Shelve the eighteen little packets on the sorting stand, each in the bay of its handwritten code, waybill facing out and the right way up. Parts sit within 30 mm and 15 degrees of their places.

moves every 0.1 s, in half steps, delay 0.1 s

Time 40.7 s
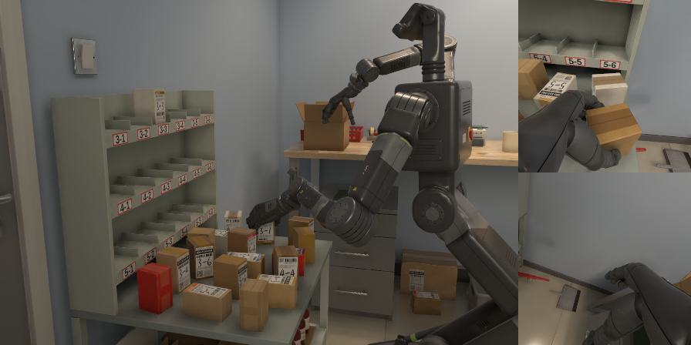C511 R577541719500600500414500551096t515488623i521606624m504606625r487607622l472604602e674474720 L503617630496577564600500507055t515489624i521418626m504420625r488419622l472424609e555584526

Li500505500m500499500r500505500l500505500
Li500505500r500501500l500505500
Lt500493500i500502500m500503500r500501500l500496500
Lt500487499i500503499m500505499r500501500
Lt501482498i500506499m500506499r500502499
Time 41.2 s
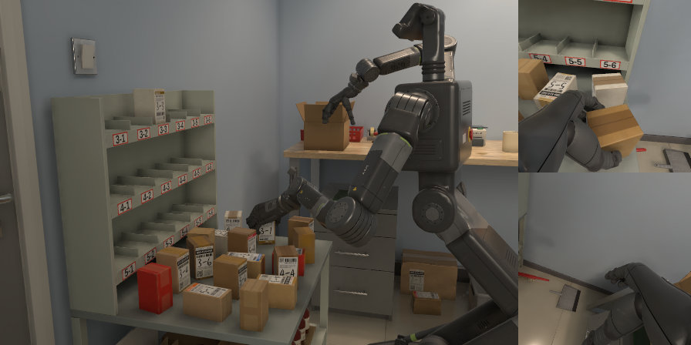C511 R577541719500600500414500551096t515488623i521606624m504606625r487607622l472604602e674474720 L503617630496577564600500507054t515491624i521423626m504420626r488423622l472430609e555584526

Lm500504499
L499484496t501484498i499509499m500505499l500501500
L497460492499496498500
L493432479499488498500m500506499
L488414458497480499500i500509499l500501500
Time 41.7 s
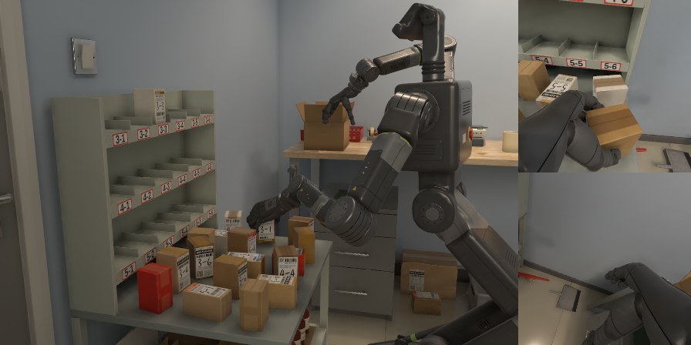C511 R577541719500600500414500551096t515488623i521606624m504606625r487607622l472604602e674474720 L503614630495577564600500508051t515488624i521422625m504422625r488422621l472426609e554583525

L479408438497474499500e478468474
L468408426497472497500e475460470
L460414425497470497500e474460473
L453414423497470499500e475460477
L449418425497470499500t499484498e476460479
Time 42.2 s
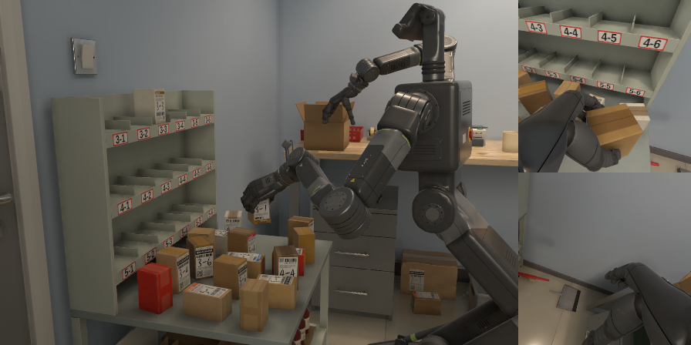C511 R577541719500600500414500551096t515488623i521606624m504606625r487607622l472604602e674474720 L497593615483578560596498529050t515488624i521423626m504423625r488423621l472427609e549576520

L445418426498472501500e475458481
L444422428496472501500e475458483
L442422425496472501500
L442422425498472501500
L444424424498472501500
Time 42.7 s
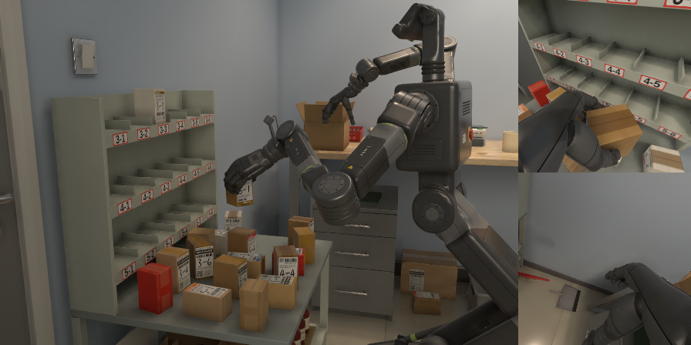C511 R577541719500600500414500551096t515488623i521606624m504606625r487607622l472604602e674474720 L483574596469580552586499551050t514488624i521423626m504423625r488422621l472427609e543566515

L444424422498472501500
L446424421498474501500e482458489
L447424421500474500500e482456489
L449424420501474502500e482458491
L452426421501474502500e484464495
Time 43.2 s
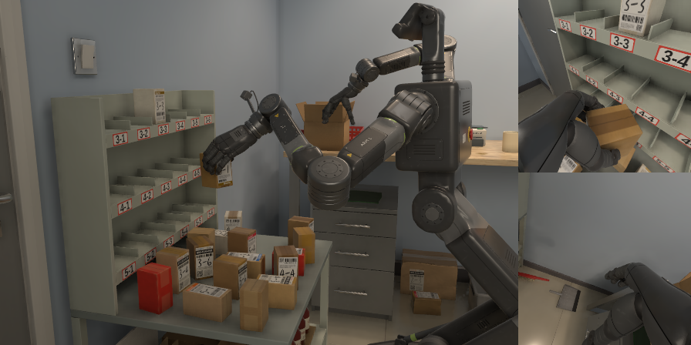C511 R577541719500600500414500551096t515488623i521606624m504606625r487607622l472604602e674474720 L468555576458580543572500570050t514488624i521423626m504423625r488422621l472427609e539556513

L451426419499474503500e483462500
L453426417499472503500e483460500
L456428416499472503500
L458426413501472502500
L458426413501472502500
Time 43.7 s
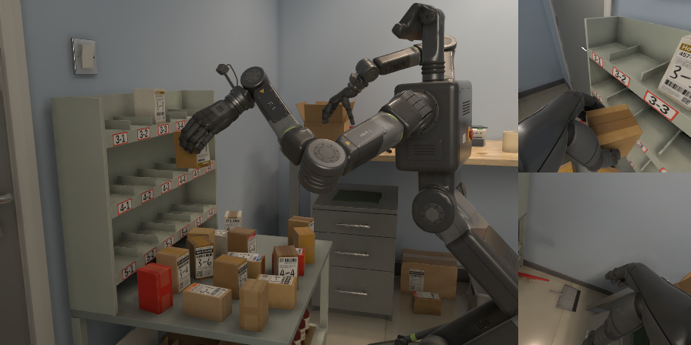C511 R577541719500600500414500551096t515488623i521606624m504606625r487607622l472604602e674475720 L456537556449579532554501584050t514488624i521423626m504423625r488422621l472427609e534546512

L459428412501472504500
L462430414501472504500
L462430414501472504500
L458430415501472504500
L460436425501474504500
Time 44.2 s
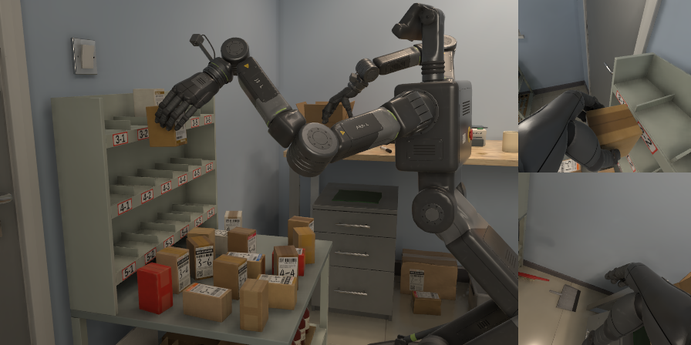C511 R577541719500600500414500551096t515488623i521606624m504606625r487607622l472604602e674475720 L445520533441578520533500595050t514488624i521423626m504423625r488422621l472427609e529537516

L465446440501476504500
L475464464499484504500
L488482485t501484499r500502500
L497492499499498503500
L503496501
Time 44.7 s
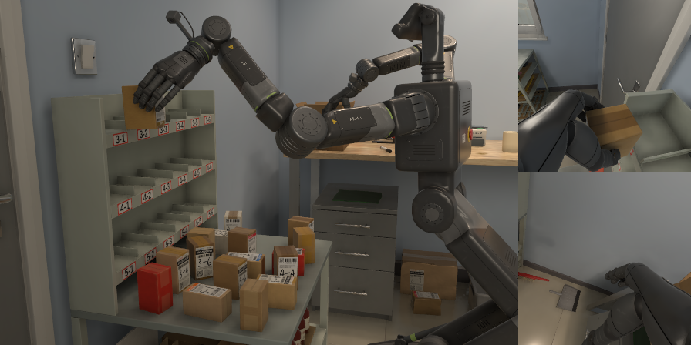C511 R577541719500600500414500551096t515488623i521606624m504606625r487607622l472604602e674475720 L437510519437577511517500599050t514488624i521423626m504423625r488422621l472427609e524529522

hold
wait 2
L503496503
L506496504
hold
hold
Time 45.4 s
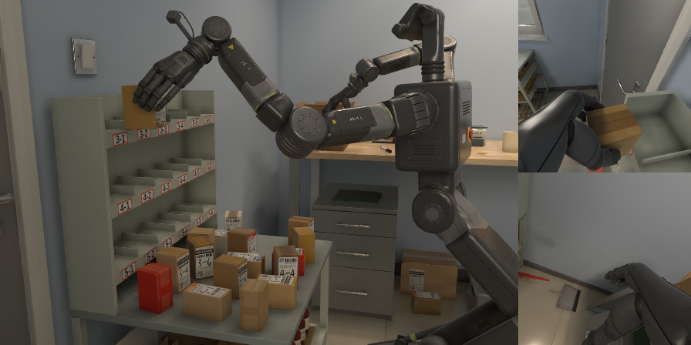C511 R577541719500600500414500551096t515488623i521606624m504606625r487607622l472604602e674475720 L437510519437577511517500599051t514488625i521423626m504423625r487422621l472427609e524529522

hold
L479498507
L458500514
L440502523501502502500
L438500521
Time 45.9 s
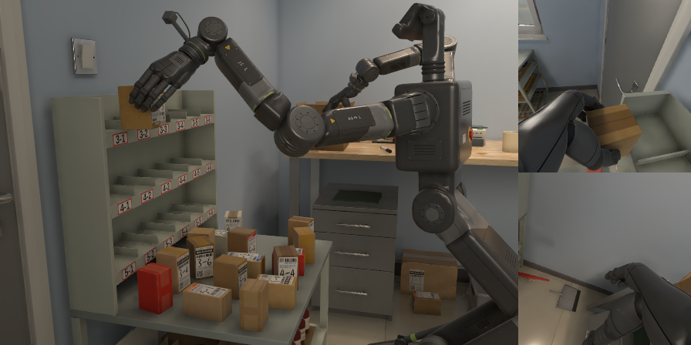C511 R577541719500600500414500551096t515488623i521606624m504606625r487607622l472604602e674475720 L433510521437577511517500599051t514488625i521423626m504423625r487422621l472427609e522528525

L438498521
L444496517
L453496516
L460496514
L468498511
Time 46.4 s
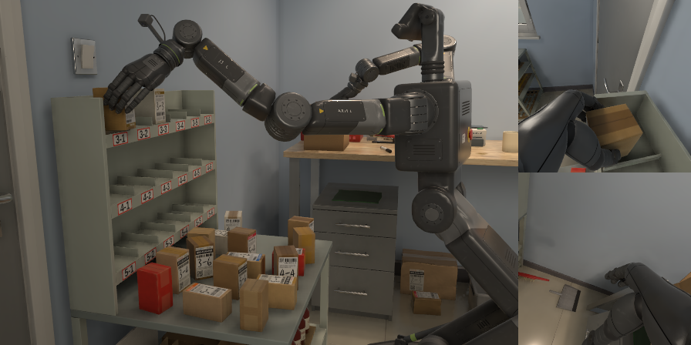C511 R577541719500600500414500551096t515488623i521606624m504606625r487607622l472604602e674475720 L418511525437576512517499598051t514488625i521423626m504423625r487422621l472427609e517521538

L475502508
L487506506
L497506503
L502504499
hold
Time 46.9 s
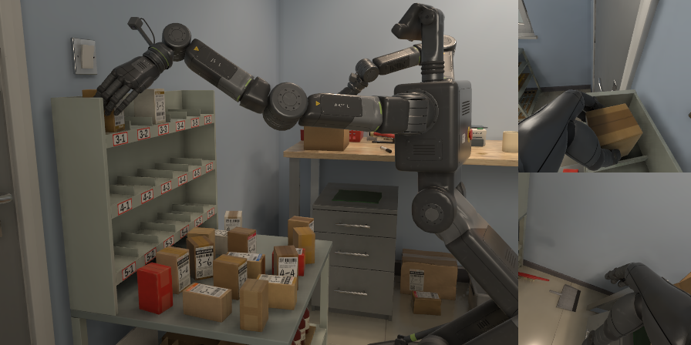C511 R577541719500600500414500551096t515488623i521606624m504606625r487607622l472604602e674475720 L412512527436576512517500598051t515488625i521423626m504423625r487422621l472427609e516516543

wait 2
L501502497t500492499i500504499m500502499r500501500
L501500497t499500500i500500501m500500501r500499500
Lt500501500i500499500m500499500l500499500
Lt500501500i500498500m500498500r500498500l500498500
Lt500501500i500498500m500497500r500497500l500497500
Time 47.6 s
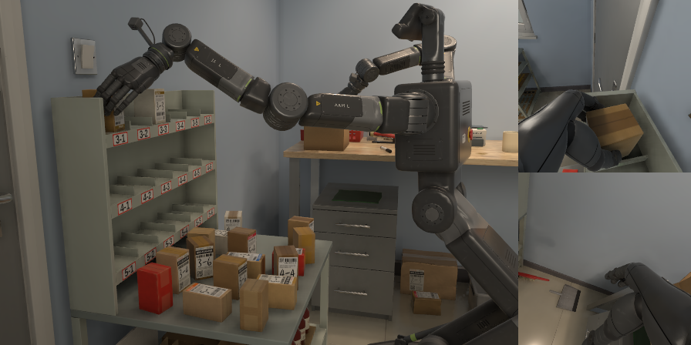C511 R577541719500600500414500551096t515488623i521606624m504606625r487607622l472604602e674475720 L412512527436576512517500598053t515490625i521422626m504422626r488422621l472427609e516516544

L502498499t500502500i500497500m500497500r500496500l500496500
Lt500507500i500491500m500491500r500490500l500487500
L506494500t500510500i500487500m500488500r500488500l500485499
L516498497t500506500r500490500
L529500492499500498500
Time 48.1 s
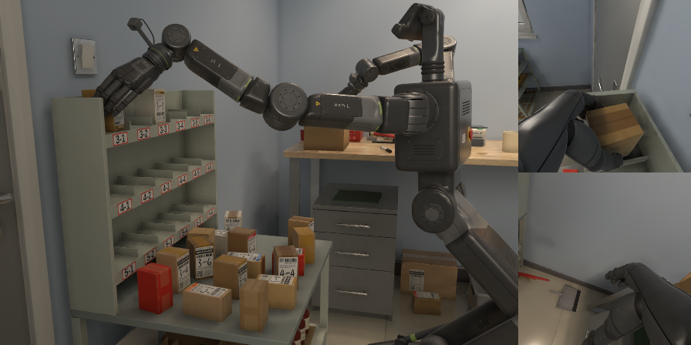C511 R577541719500600500414500551096t515488623i521606624m504606625r487607622l472604602e674475720 L412512527436576512517500598069t515497625i521413626m504413626r487412622l472413609e516516543

L541500490l500498499e509532457
L548498492501498497500t500499500l500498500
L563502493501498496500l500499500
L575512496499500492500
L567546498499504490500l500499500
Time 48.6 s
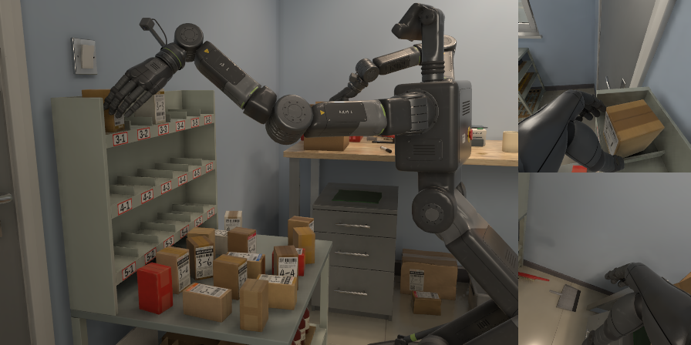C511 R577541719500600500414500551096t515488623i521606624m504606625r487607622l472604602e674475720 L422513525437577511516499599077t515499625i521407626m504408626r487407622l472407608e518524534

L549580500498508488500
L527604510496510489500
L513610519497512491500e533552459
L509614526497512492500
L514614527497512492500
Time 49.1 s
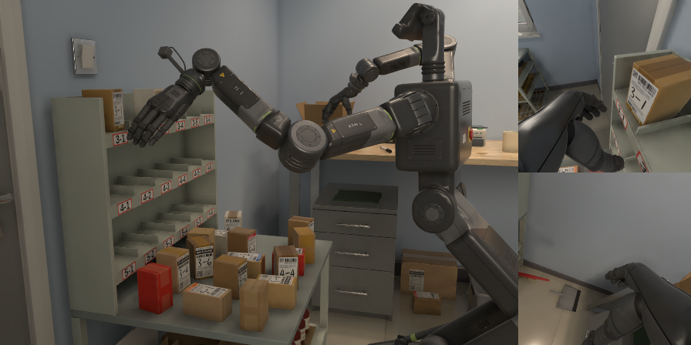C511 R577541719500600500414500551096t515488623i521606624m504606625r487607622l472604602e674475720 L433533527444582512522500597076t515499625i521407626m504408626r487407622l472407608e526539522

L518612528498512494500
L521610524498512494500
L524612526499512492500
L526610525497510492500e532530476
L526612525497510492500
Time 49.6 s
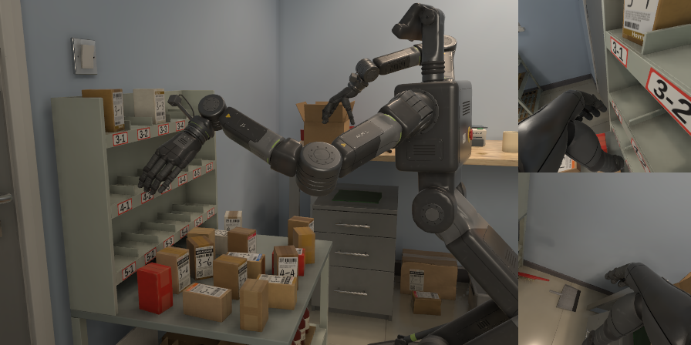C511 R577541719500600500414500551096t515488623i521606624m504606625r487607622l472604602e674475720 L437559532450585516531501595076t515499625i521407626m504408626r487407622l472407608e534550514

L527608523498510494500
L529608522500512494500
L529604522498510494500
L525590519498508494500
L520568514499506496500
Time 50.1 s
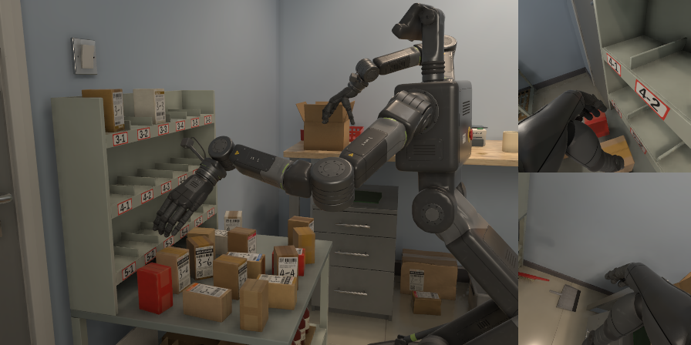C511 R577541719500600500414500551096t515488623i521606624m504606625r487607622l472604602e674475720 L444589539457588519541500591076t515499625i521407626m504408626r487407622l472407608e541558511

L511536507499504498500
hold
L501500502
hold
hold
hold
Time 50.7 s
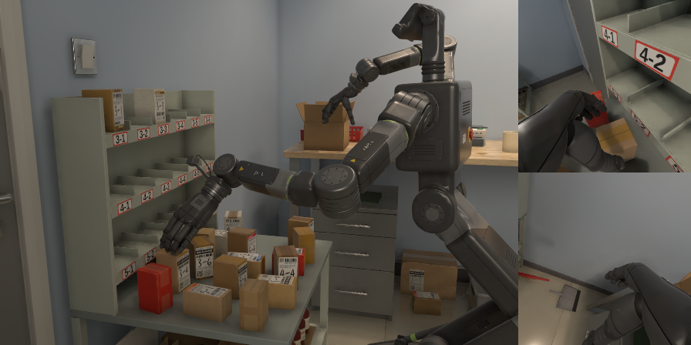C511 R577541719500600500414500551096t515488623i521606624m504606625r487607622l472604602e674475720 L447599541459589520543500590076t515499625i521407626m504408626r487407622l472407608e544561511

hold
L500498500
hold
L500498500
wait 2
L495524504e498504505
L489550506
L488562508
L487556506
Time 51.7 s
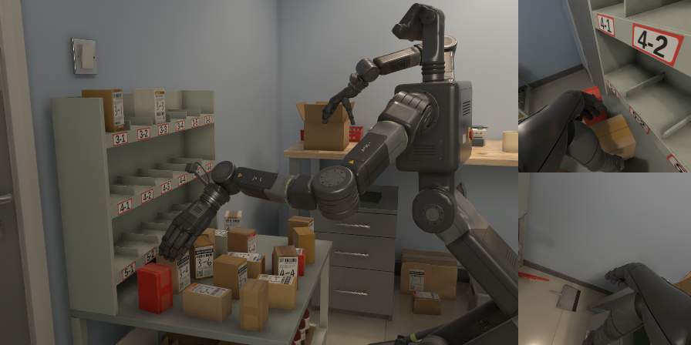C511 R577541719500600500414500551096t515488623i521606624m504606625r487607622l472604602e674475720 L445606541459589520543500590076t515499625i521407626m504408626r487407622l472407608e543562512

L491542505
L495530504
L497514503
hold
hold
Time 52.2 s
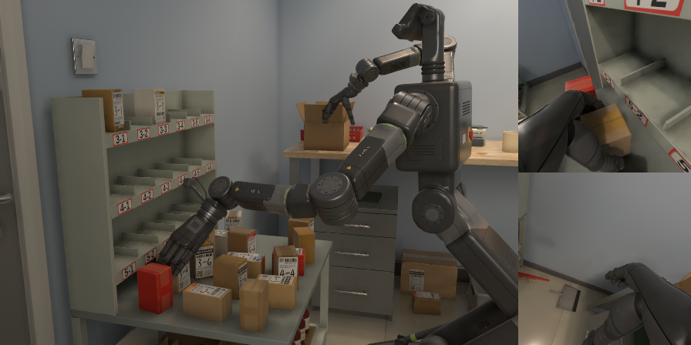C511 R577541719500600500414500551096t515488623i521606624m504606625r487607622l472604602e674475720 L443614542459589520543500590076t515499625i521407626m504408626r487407622l472407608e543567517

hold
Lt500496500i500503500m500505500r500505500l500505501
hold
Lm500505500r500505500l500506501
Lt500496500i500503500m500505500r500505500l499501499
Lm500505500r500505500l499499499
Lt500496500i500503500m500505500r500505500l499497498
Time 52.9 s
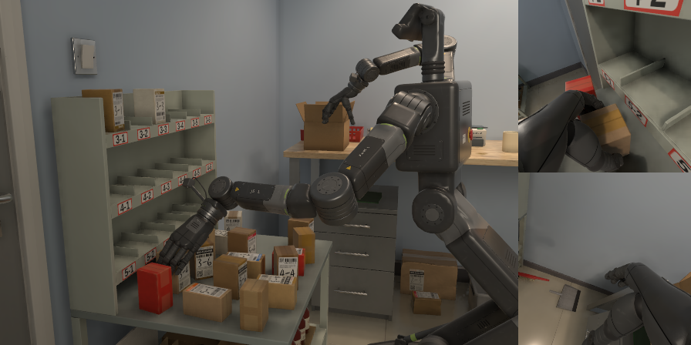C511 R577541719500600500414500551096t515488623i521606624m504606625r487607622l472604602e674475720 L443614542459589520543500590069t515495625i521410626m504413626r487412622l473416611e543567517

Lt500496500i500503500m500505500r500505500l499497498
Lt500496500m500505500r500505500l499497498
Lt500496500i500503500m500502500r500505500l499493498
Lt500496500i500503500m500499500r500505500l499492498
Lt499501500i500503500r500505500
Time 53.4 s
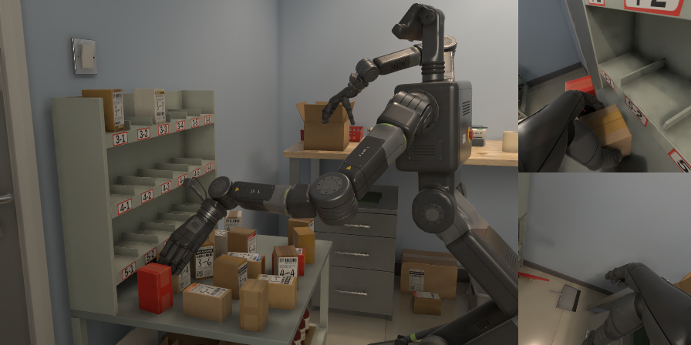C511 R577541719500600500414500551096t515488623i521606624m504606625r487607622l472604602e674475720 L443614542459589520543500590057t516490625i521415626m504420626r488421622l473417611e543567517

Li500504500r500499500
Lr500499500
Li500504500
Li500505500
Li500506500
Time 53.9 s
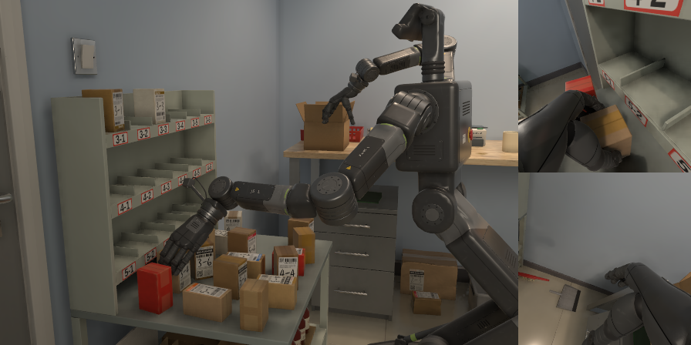C511 R577541719500600500414500551096t515488623i521606624m504606625r487607622l472604602e674475720 L443614542459589520543500590057t515491625i521420626m504419626r487421622l472410609e543567517

Li500501500m500501500
Lt501493499i500502499m500502499r500501500
Lt501487499i500505499m500504499r500502500
Lt501484499i500507499m500504499
L500484500t500487499i500509499r500503500
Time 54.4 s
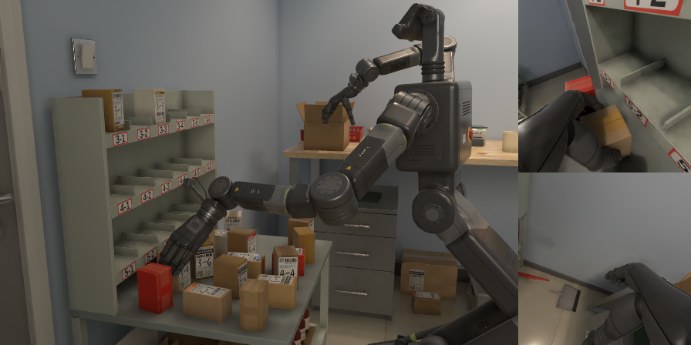C511 R577541719500600500414500551096t515488623i521606624m504606625r487607622l472604602e674475720 L443614542459589520543500590052t515489624i521422626m504421625r487422622l472410609e543567517

L501458502497500499500t500486499i499511499m500505500
L501424504496498495500
L504398507493498492500
L506380513493498492500t501485498r500503499e472458499
L510376518496498493500
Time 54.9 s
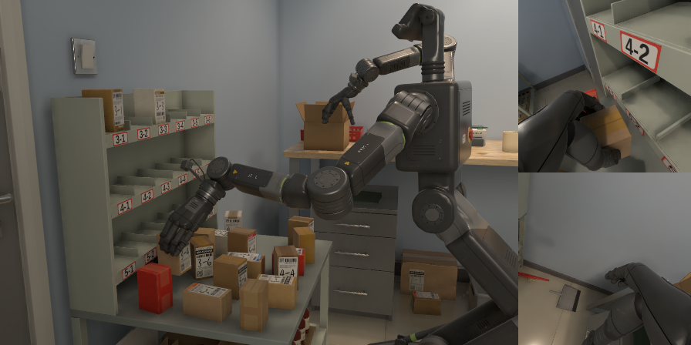C511 R577541719500600500414500551096t515488623i521606624m504606625r487607622l472604602e674475720 L444599543462591516542502591051t515489624i521423626m503422626r487423622l472410609e540563516

L514378527
L515382539501498497500
L516386552503498497500
L516390558506498498500
L514394561506498500500e460470543
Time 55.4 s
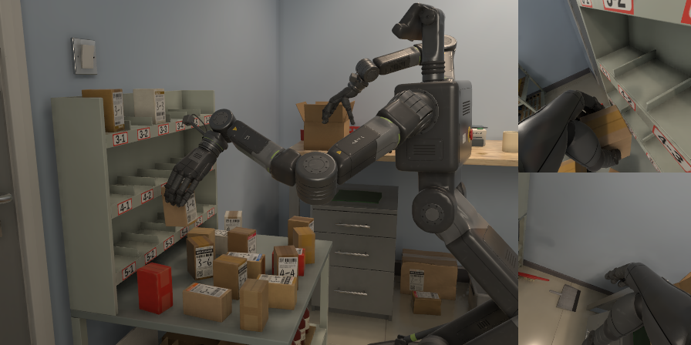C511 R577541719500600500414500551096t515488623i521606624m504606625r487607622l472604602e674474720 L447570552465592516541500591051t515489624i520423626m503423625r487423621l472410609e533555520

L515396562
L516400560504498501500e461456545
L515410556505500502500t499485499m501503499e468426517
L516416552505498502500e476394491
L516418547505498502500e481376488
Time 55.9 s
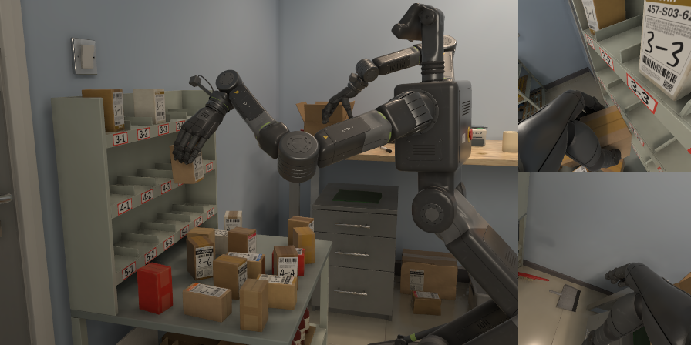C511 R577541719500600500414500551096t515488623i521606624m504606625r487607622l472604602e674474720 L450546567464591519540497592051t515489624i520423626m504423625r487423621l472410609e523545530

L519412550505498502500e485370499
L519406557503496503500e489370517
L521400562501494504500e492370532
L519396568499492504500e500368551
L515398569497490503500e506376566
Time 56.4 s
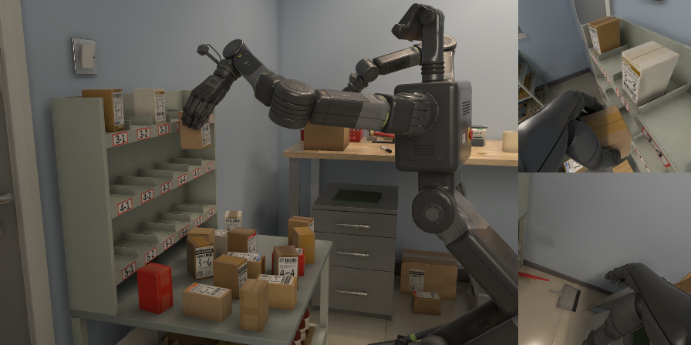C511 R577541719500600500414500551096t515488623i521606624m504606625r487607622l472604602e674474720 L455524581461590519536496593051t514489625i520423626m504423625r487423621l472410609e519513532

L511408562495488504500e510394573
L505422553495490504500e513414569
L503452533497492503500e512448547
L501474516
Lt501484498i500508498m500503499r501502500
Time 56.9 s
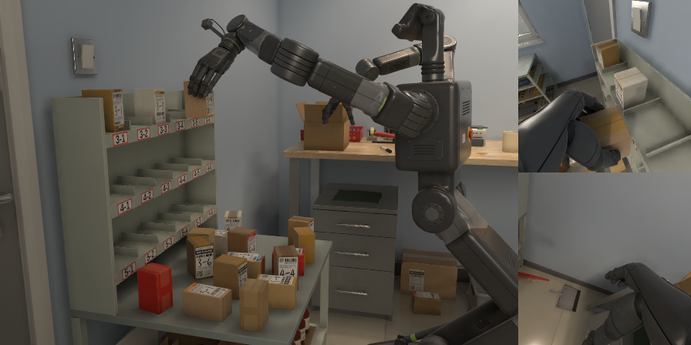C511 R577541719500600500414500551096t515488623i521606624m504606625r487607622l472604602e674474720 L456506594457589513528500596051t514489625i521423626m504423625r487423621l472410609e522489548

hold
hold
hold
L498498501
L480500505e501494515
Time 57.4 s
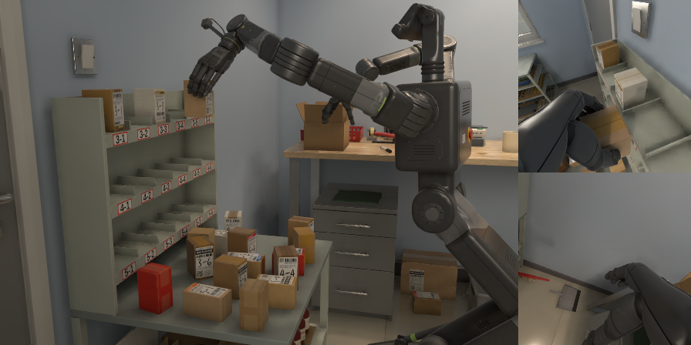C511 R577541719500600500414500551096t515488623i521606624m504606625r487607622l472604602e674474720 L456506594457589513528500596051t514488624i521423625m504422625r488422622l472410609e522489548

L459502510500502500500e500486532
L444500515e498492545
L441498518e496498556
L443500518e495504561
L446498516
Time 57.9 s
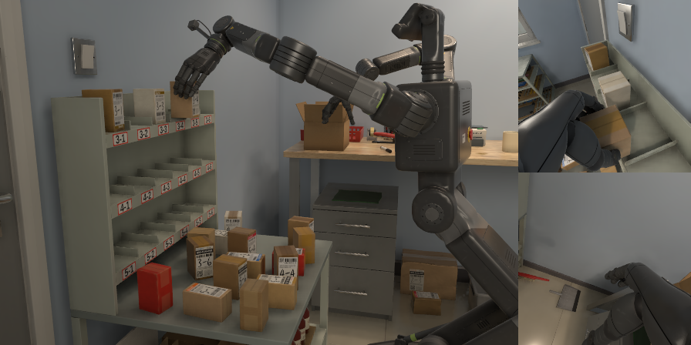C511 R577541719500600500414500551096t515488623i521606624m504606625r487607622l472604602e674474720 L444507597457590513529500596051t515488624i521423625m504422625r488422622l472410609e522488557

L453496512
L461498509t502485498i500509499m500504499
L470500506
L479506505
L488508502
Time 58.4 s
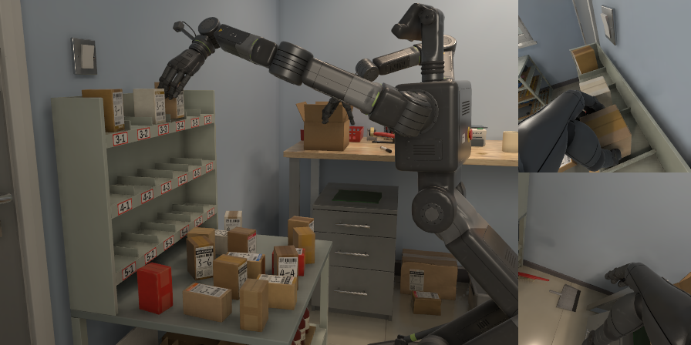C511 R577541719500600500414500551096t515488623i521606624m504606625r487607622l472604602e674474720 L434508600457589513529500596051t516488624i521423625m504422625r488423622l472410609e521489571

L494508502
L499504498
hold
hold
Lt499485499r500502500
hold
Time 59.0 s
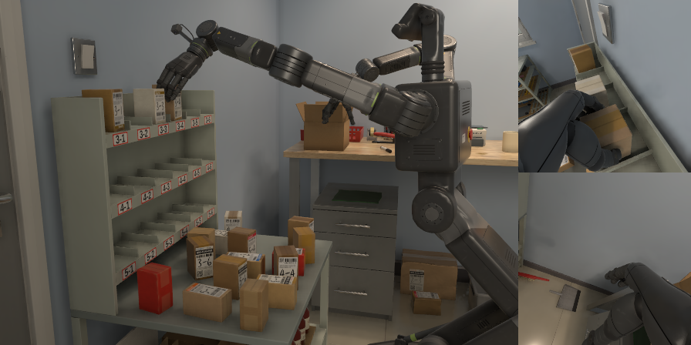C511 R577541719500600500414500551096t515488623i521606624m504606625r487607622l472604602e674474720 L432509601457589513529500596051t516488624i521423625m504422625r488423622l472410609e521491574

Lt499493500i500505500m500502500r500501500
Lt501500500i500499500m500500501r500499500
L501496497t501500500m500499500l500499500
Lt500501500i500498500m500498500r500498500l500498499
Lt500501500i500498500m500497500r500497500l500497499
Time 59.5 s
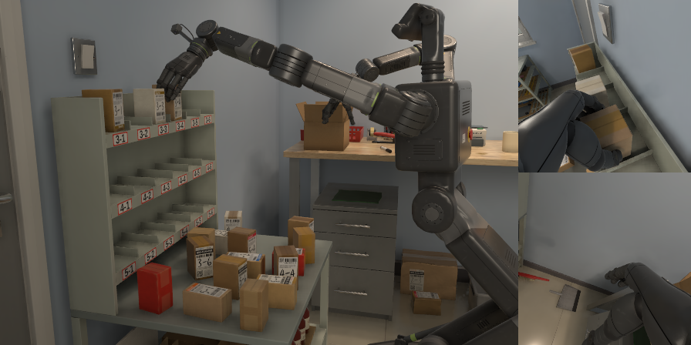C511 R577541719500600500414500551096t515488623i521606624m504606625r487607622l472604602e674474720 L432509601457589513529500596054t516491625i521421625m504421625r488422622l472410609e521491574

Lt500502500i500497500m500497500r500497500l500496499
Lt500508500i500490500m500491500r500489500l500493497
L503496497t499508500i500489500m500490500r500488500l499492497
L509498497t499505500l499494497
L521500493501500497500m500496500l499497499
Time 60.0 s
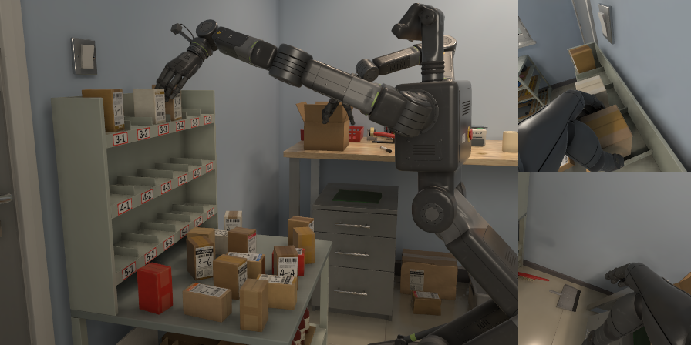C511 R577541719500600500414500551096t515488623i521606624m504606625r487607622l472604602e674474720 L432509601457589513529500596072t516498625i521411626m504411625r488410622l473404607e521491574

L534500488l499500500
L544498485499502496500t500499500l500501500
L554498479499502496500l500502501
L565498474498502494500l500502501e505488428
L566512458498506488500l500502501e504496420
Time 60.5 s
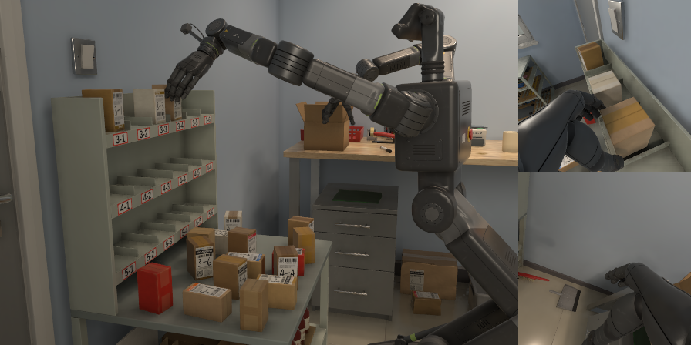C511 R577541719500600500414500551096t515488623i521606624m504606625r487607622l472604602e674474720 L442509598459590513530499596074t515498625i521409625m504409625r488408622l472405607e521489562

L557534438498510482500e507506409
L535560423497512478500e509516408
L511578416495510479500e508522423
L499588416495508479500e505530435
L499590418493506479500
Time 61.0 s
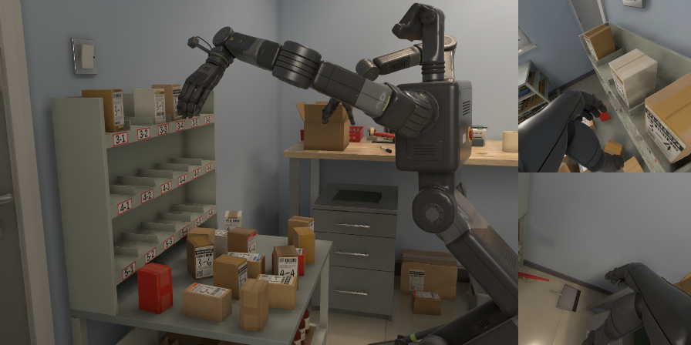C511 R577541719500600500414500551096t515488623i521606624m504606625r487607622l472604602e674474720 L452523581474596513537498593074t515498625i521409625m504409625r488408622l472407608e523491541

L506586420494504481500
L513586420492504482500
L520584421492504484500
L522586423492504482500
L524586422492502482500
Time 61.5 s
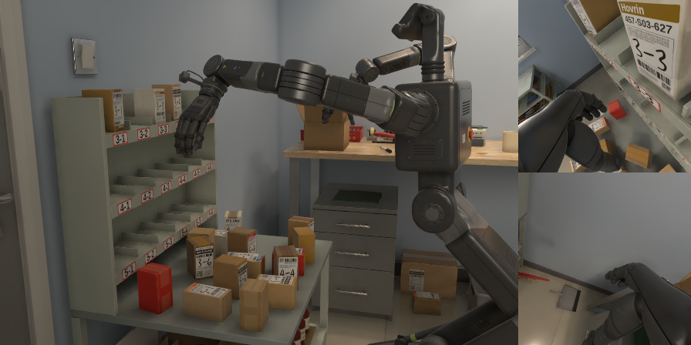C511 R577541719500600500414500551096t515488623i521606624m504606625r487607622l472604602e674474720 L455545561490599507540497592074t515498625i521409625m504409625r488408622l472407608e525502526

L524584422492502482500e519532456
L524588422490502482500e520526459
L523588425492502482500e514530468
L519590426490500482500e512536473
L517592426489500480500
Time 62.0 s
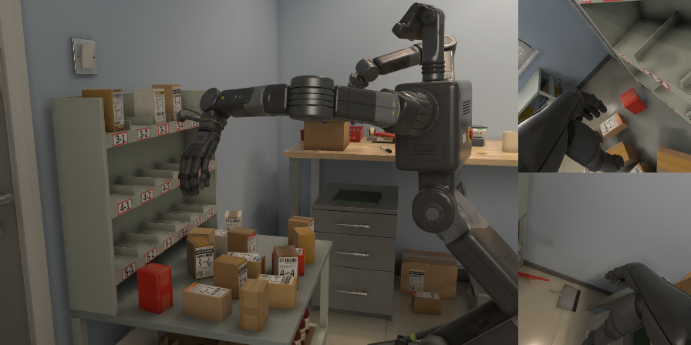C511 R577541719500600500414500551096t515488623i521606624m504606625r487607622l472604602e674474720 L461567541506600500541498591074t515498625i521409625m504409625r488408622l472407608e529510515

L514592430489500480500
L515592432488500479500
L512596430488500479500
L511596433488500479500
L505594435488500477500e481528530
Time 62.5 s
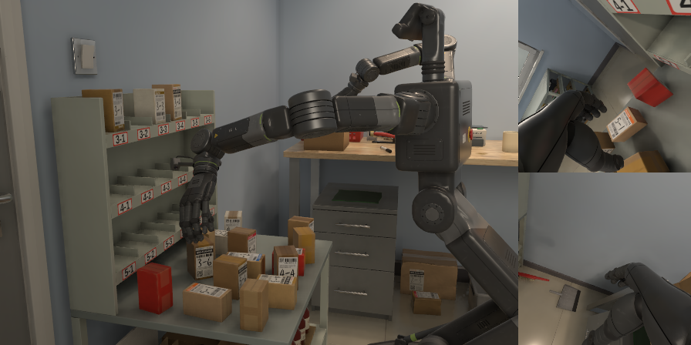C511 R577541719500600500414500551096t515488623i521606624m504606625r487607622l472604602e674474720 L465592523524596490541499591074t515498625i521409625m504409625r488408622l472407608e529518513

L498594439487500475500e467538552
L488578453488498477500e465544565
L481554470490498482500e468548566
L483526489495498491500e477532550
hold
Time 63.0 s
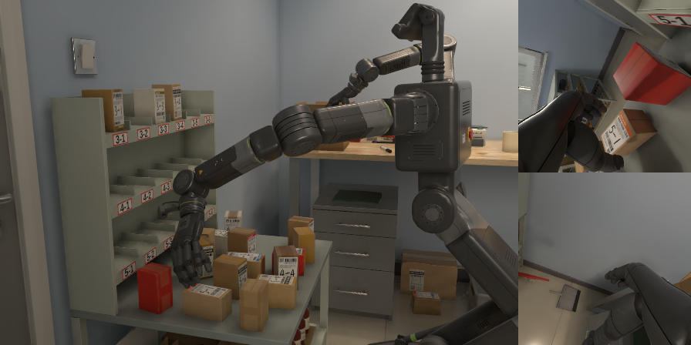C511 R577541719500600500414500551096t515488623i521606624m504606625r487607622l472604602e674474720 L463611510543589482540500592074t515498625i521409625m504409625r488408622l472407608e522529525

L500498500
hold
hold
L506520498t500498500i500502500m500501500r500502500l500501501
L511544496t500497500
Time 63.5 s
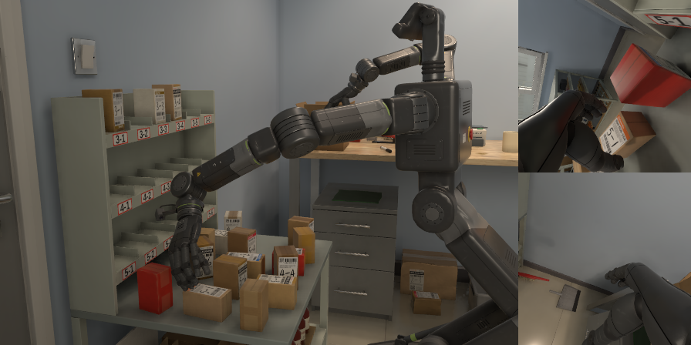C511 R577541719500600500414500551096t515488623i521606624m504606625r487607622l472604602e674474720 L463612510543589482539500592074t515498625i521409625m504409625r488408622l472407608e521530528

L515556495t500499500
L511546496t500497500i500502500m500502500
L509536497t499500500i499500500m500501500
L508524497i500499500
L506514500t500501500i500499500m500499500
